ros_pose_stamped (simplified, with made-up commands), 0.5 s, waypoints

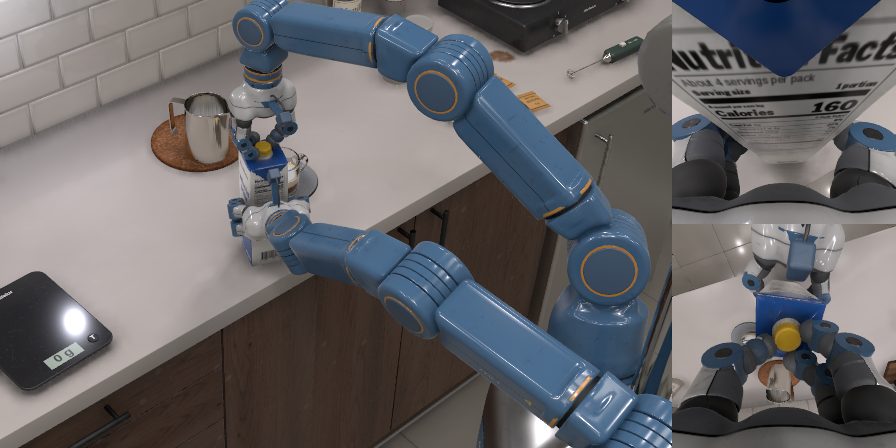R 542 -448 1156, 0 0 -100, 89 46 0, 11, tips 0 -18 114, 17 22 118, -15 10 113. L 536 -429 1024, 32 -85 -42, -93 -37 4, 61, tips 0 43 115, 16 -40 116, -15 -40 117. Camera 396 1005 2240, 1 -76 -65, -100 -5 4
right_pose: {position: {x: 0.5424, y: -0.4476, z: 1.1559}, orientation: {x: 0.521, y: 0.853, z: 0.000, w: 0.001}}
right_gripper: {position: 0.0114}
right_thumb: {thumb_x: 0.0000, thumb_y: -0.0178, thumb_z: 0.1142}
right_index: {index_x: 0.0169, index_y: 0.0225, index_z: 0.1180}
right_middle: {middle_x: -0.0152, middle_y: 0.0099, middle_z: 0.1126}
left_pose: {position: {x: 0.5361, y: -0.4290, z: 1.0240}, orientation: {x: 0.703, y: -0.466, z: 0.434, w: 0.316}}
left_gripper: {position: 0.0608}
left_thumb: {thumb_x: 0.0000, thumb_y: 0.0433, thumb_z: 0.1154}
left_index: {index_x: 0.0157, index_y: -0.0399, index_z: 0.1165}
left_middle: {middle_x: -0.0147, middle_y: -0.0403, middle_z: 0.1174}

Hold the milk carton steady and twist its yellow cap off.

right_pose: {position: {x: 0.5496, y: -0.4449, z: 1.1550}, orientation: {x: -0.006, y: 1.000, z: 0.001, w: 0.002}}
right_gripper: {position: 0.0000}
right_thumb: {thumb_x: 0.0000, thumb_y: -0.0140, thumb_z: 0.1125}
right_index: {index_x: 0.0134, index_y: 0.0072, index_z: 0.1107}
right_middle: {middle_x: -0.0152, middle_y: 0.0109, middle_z: 0.1136}
left_pose: {position: {x: 0.5382, y: -0.4262, z: 1.0172}, orientation: {x: 0.708, y: -0.465, z: 0.430, w: 0.313}}
left_gripper: {position: 0.0457}
left_thumb: {thumb_x: 0.0000, thumb_y: 0.0291, thumb_z: 0.1129}
left_index: {index_x: 0.0133, index_y: -0.0297, index_z: 0.1158}
left_middle: {middle_x: -0.0170, middle_y: -0.0288, middle_z: 0.1152}
